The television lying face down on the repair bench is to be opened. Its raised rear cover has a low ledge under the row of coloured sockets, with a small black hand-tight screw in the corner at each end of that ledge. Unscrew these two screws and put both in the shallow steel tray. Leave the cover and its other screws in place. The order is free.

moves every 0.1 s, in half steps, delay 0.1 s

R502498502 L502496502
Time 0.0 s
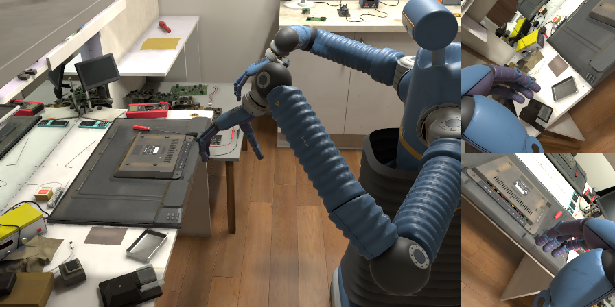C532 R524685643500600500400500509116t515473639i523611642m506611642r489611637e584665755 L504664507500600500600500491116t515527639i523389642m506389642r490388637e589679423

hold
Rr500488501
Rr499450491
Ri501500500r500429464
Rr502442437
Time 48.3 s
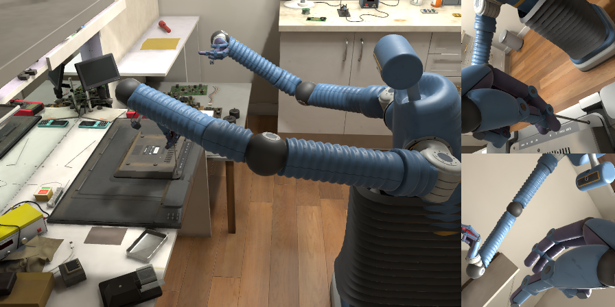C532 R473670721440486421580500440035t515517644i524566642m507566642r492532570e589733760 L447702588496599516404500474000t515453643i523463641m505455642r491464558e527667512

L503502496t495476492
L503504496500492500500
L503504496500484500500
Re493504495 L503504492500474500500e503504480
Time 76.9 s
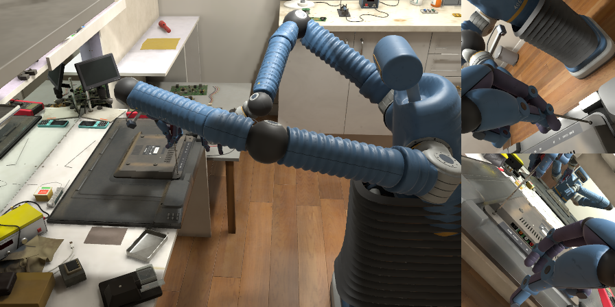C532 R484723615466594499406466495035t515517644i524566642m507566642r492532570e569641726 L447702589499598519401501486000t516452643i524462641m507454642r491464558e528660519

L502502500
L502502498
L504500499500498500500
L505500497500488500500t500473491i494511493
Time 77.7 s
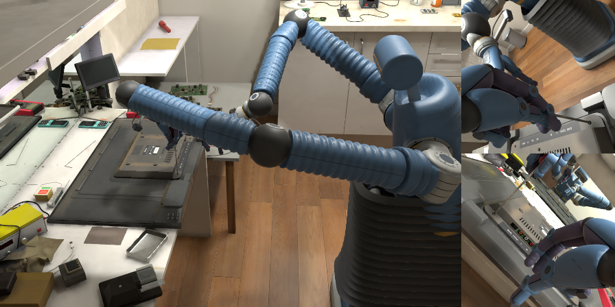C532 R484723615466594499406466495035t515517644i524566642m507566642r492532570e569641726 L447703588495598517407501464000t516452643i524463640m507454642r491464558e530659510

L508502491502446500500e504538428
L505502493502464500500e502532454
Le498520488
hold
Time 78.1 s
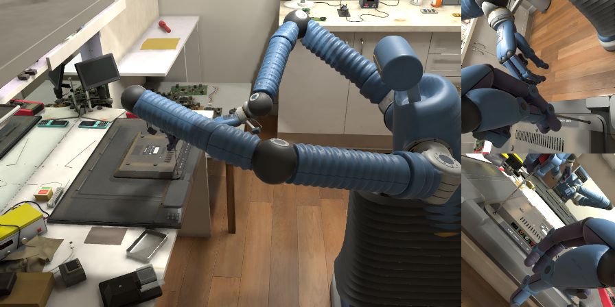C532 R484723615466594499406466495035t515517644i524566642m507566642r492532570e569642726 L448703586490598516419502442000t516452643i524463640m507454642r491464558e531663499

L502502502
R502496500
L507504497498476500500e500522478
L512504492498436502500
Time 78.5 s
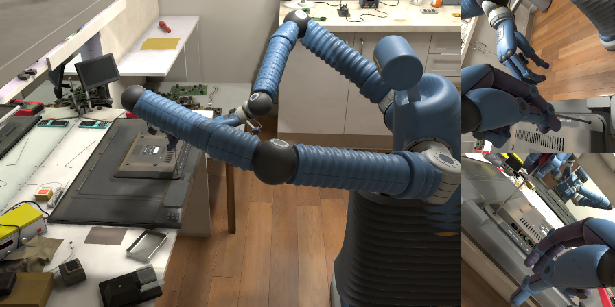C532 R484723615466594499406466495035t515517644i524566642m507566642r492532570e569641726 L448703586490598515422501437000t516452643i524463640m507454642r491464558e532664497

L516504487500404502500
R502498498 L520506489500394500500e553470399
L521506493500394500500e553450424
L520504499500400500500e553432450
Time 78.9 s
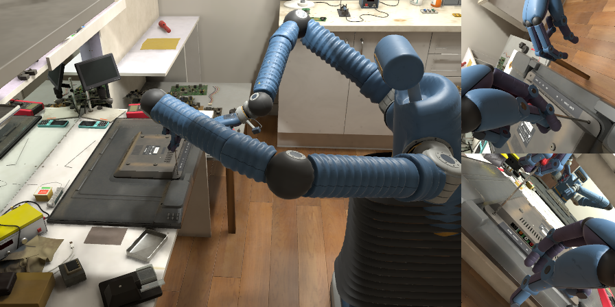C532 R485723615466594499406466496035t515517644i524566642m507566642r492532570e569642726 L451703584482598504482501402000t516452643i524463640m507454642r491464558e542657477

R502496502 L520506503500406500500e550416478
L517504505500412500500e547398510
L517504507498418500500e546386538
L515506509498420500500e545376568
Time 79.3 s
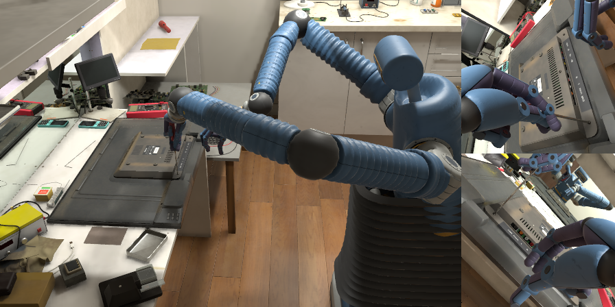C532 R485723615466594499406466495035t515517644i524566642m507566642r492532570e569642726 L454703584484598494543501410000t516452643i524463640m507454642r491464558e554636476

L514506512498420500500e546370599
L514506512498420500500e546374625
L512506514496416499500e544386651
R500496500 L508506513496412499500e525424642
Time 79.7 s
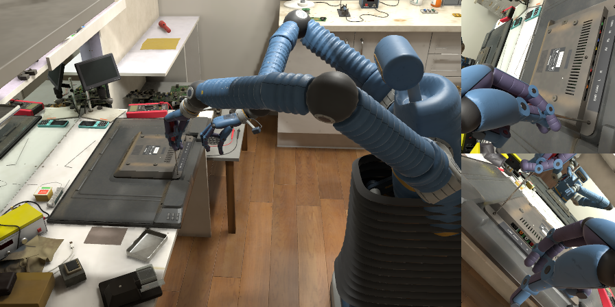C532 R485723615466594499406466495035t515517644i524566642m507566642r492532570e569642726 L456703586490598486585501448000t516452643i524463640m507454642r491464558e565610498

L506506515498406498500e491478606
L503506517498400498500e452528569
L499506516498394498500e424562552
L497506518498392500500e409586548
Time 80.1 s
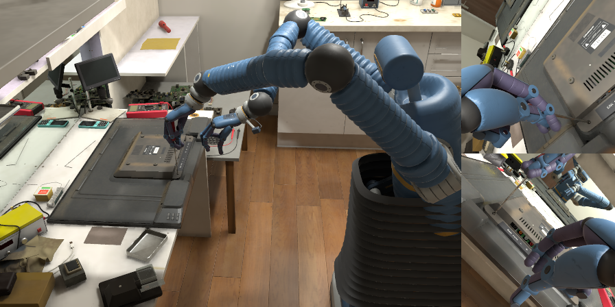C532 R484723615466594499406466495035t515517644i524566642m507566642r492532570e569642726 L457702589502598483599501515000t516452643i524463640m507454642r491464558e560610514

L495506517498392500500e399608544
L491504515498392498500e402618553
L488504510500390498500e416608569
L487506508500390498500
